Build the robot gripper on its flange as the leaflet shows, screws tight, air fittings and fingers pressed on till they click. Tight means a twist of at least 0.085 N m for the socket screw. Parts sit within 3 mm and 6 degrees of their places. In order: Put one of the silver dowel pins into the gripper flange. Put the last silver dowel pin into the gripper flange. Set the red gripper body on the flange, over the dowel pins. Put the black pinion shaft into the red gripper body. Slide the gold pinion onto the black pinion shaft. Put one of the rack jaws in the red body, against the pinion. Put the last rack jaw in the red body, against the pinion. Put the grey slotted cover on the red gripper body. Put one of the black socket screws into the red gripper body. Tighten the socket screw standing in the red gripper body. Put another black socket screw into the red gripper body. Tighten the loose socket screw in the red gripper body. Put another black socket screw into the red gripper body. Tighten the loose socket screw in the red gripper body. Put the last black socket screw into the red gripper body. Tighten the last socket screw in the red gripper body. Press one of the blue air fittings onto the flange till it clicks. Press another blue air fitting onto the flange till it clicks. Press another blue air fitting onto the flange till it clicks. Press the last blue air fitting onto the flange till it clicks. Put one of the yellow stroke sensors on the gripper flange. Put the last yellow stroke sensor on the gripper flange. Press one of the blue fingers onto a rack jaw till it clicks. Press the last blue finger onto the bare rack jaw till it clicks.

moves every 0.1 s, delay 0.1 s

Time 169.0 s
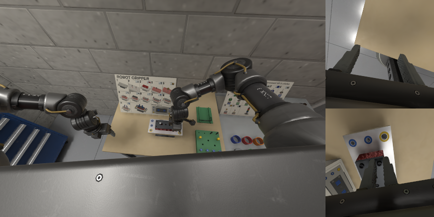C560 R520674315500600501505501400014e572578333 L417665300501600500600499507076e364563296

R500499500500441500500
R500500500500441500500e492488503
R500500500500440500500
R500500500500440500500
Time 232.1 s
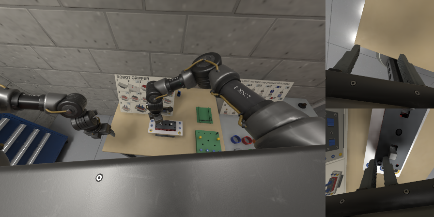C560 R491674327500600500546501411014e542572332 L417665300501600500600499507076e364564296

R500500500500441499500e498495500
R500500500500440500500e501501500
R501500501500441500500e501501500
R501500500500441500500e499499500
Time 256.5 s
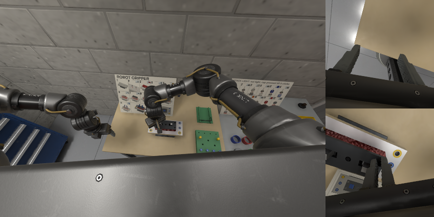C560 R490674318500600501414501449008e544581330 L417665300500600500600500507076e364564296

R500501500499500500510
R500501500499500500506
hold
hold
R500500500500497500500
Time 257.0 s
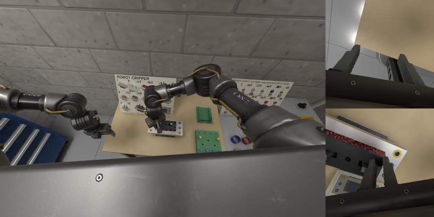C560 R490674318500600500414500449014e544582330 L417665300501600500600499507076e364564296

R500500500500478500500
R500500500500457500500e495487503
R499500500500444501500
R499500500500441500500
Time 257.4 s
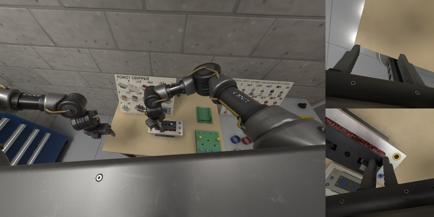C560 R490674318500600500438500421014e543578330 L417665300501600500600499507076e364564296

R500500500500440500500e492482503
R501499500500441500500
R501500500500441500500
R500500500500441500500e496491501
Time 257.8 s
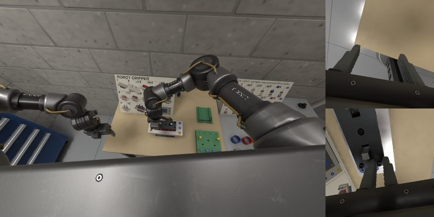C560 R490674318500600500514500401014e539572331 L417665300501600500600499507076e364564296

R500500501500440500500e497496500
R500500500500440500500e500500500
R500500500500442500500
R500500500500441500500e499499500
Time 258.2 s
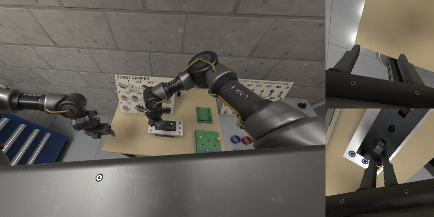C560 R490674318500600500582500442014e538570331 L417665300501600500600499507076e364564296

R500499500500441500500e501502500
R500500500500441500500e502502500
R500500500500441500500e501502500
R500500500500441500500e500500500
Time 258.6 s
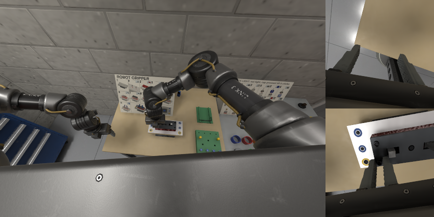C560 R490674318500600500598500518014e538570331 L417665300501600500600499507076e364564296

R500500499500440500500e501501500
R500500500500440500500e499498500
R500500500500441500500e500499500
R500500500500441500500e501500500
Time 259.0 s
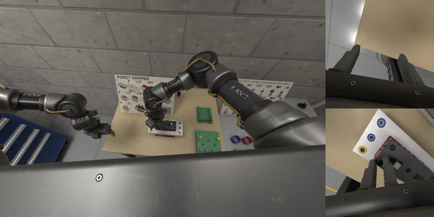C560 R490674318500600500555500584014e538570331 L417665300501600500600499507076e364564296

R500500500500441500500e501500500
R501500500500441500500e502502500
R501500500500441500500e500501500
R500500499500441500500e500501500
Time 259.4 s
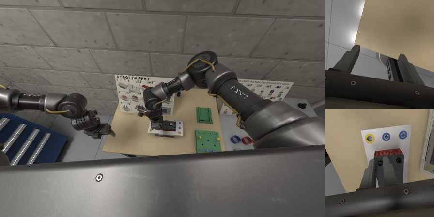C560 R490675318500600500478500598014e539571331 L417665300501600500600499507076e364564296

R500500500500440500500e497497500
R500499500500445500500e500500500
R500499500500463500500
R500500500500484500500
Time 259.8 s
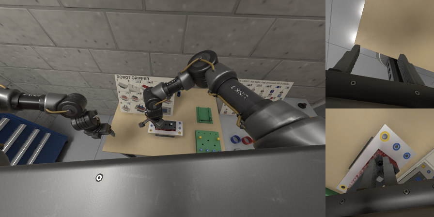C560 R490674318500600500416500555014e539570331 L417665300501600500600499507076e364564296

hold
hold
hold
R500500499500500500486
hold
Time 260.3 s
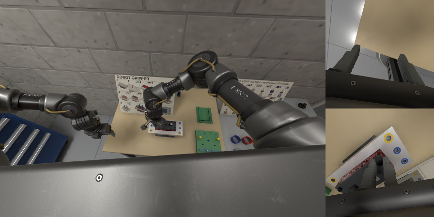C560 R490675318500600500413500549014e538570331 L417665300501600500600499507076e364564296

hold
hold
hold
hold
R501500500499512500500
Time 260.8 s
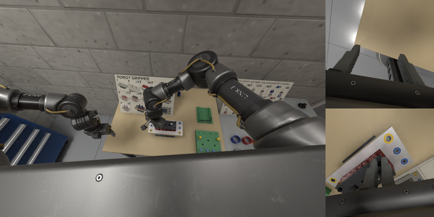C560 R490675318500600501413500549008e538570331 L417665300501600500600499507076e364564296

R501500500499534500500
R501500500500552500500
R501500500500559500500
R501500500500560500500
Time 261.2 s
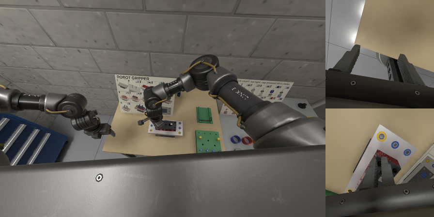C560 R490675318500600500455500589008e541575331 L417665300501600500600499507076e365564296

R501500499500560500500
R501500499500560500500e505511498
R501500499500560500500e502506499
R501500499500560500500e501502500
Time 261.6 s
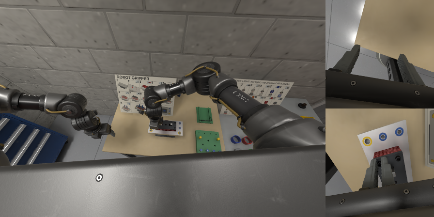C560 R490674318500600500534500594008e544580330 L417665300501600500600499507076e364564295

R501500498500560500500e500501500
R501500498500560500500e500502499
R501500498499560500500e500502499
R501500498499560500500e498498500
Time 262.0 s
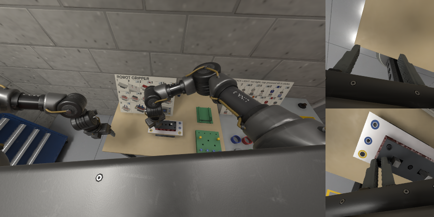C560 R490674318500600500592500539008e544580330 L417665300501600500600499507076e364564295

R501499498500560500500e499499500
R500499498500560500500e498499500
R500499498499560500500e501501500
R500499497499559500500e499499500
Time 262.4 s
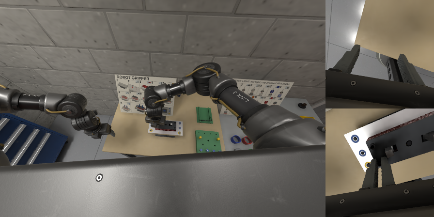C560 R490674318500600500591500459008e544580330 L417665300501600500600499507076e364564295

R500499498500560500500e500500500
R500499498500560500500e499496501
R499499498500561500500
R499499498500560500500e499499500
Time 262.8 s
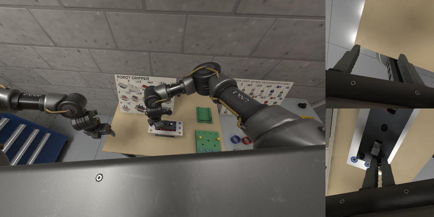C560 R490675318501600500533500406008e544580330 L417665300501600500600499507076e364564296

R499499498500560501500e501501500
R499499499500560501500e500497501
R499499499500561501500e503502500
R499499499500560500500e500500500
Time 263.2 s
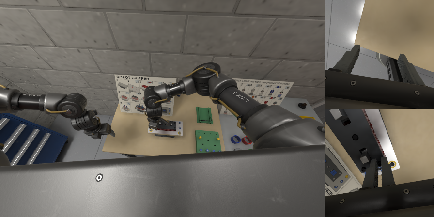C560 R490675318500600500453500412008e544580330 L417665300501600500600499507076e364564296

R499499499500560501500e501504499
R499499500500547501500
R499499500500527501500
hold
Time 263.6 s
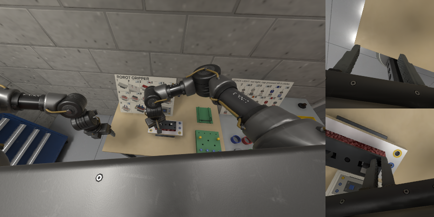C560 R490675318500600500410500456008e544582329 L417665300501600500600499507076e364564296

R500499500500501500500
hold
R500499500500499500510
R500499500500500500506
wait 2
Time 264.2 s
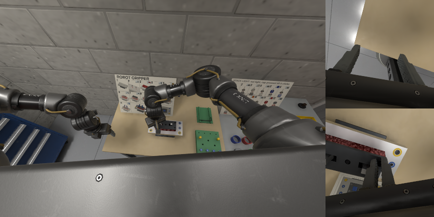C560 R490674318500600500410500457016e544582329 L417665300501600500600499507076e364564296

R500500500500496500500
R500500500500477500500
R500500500500457500500e495487503
R500500499500444500500
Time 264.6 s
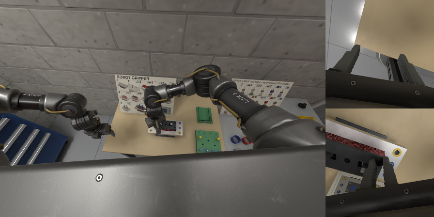C560 R490674318500600500419500441014e544580330 L417665300501600500600499507076e364564296

R500500499500441500500
R500500500500441500500e492483503
R501499501500441500500
R501499500500441500500
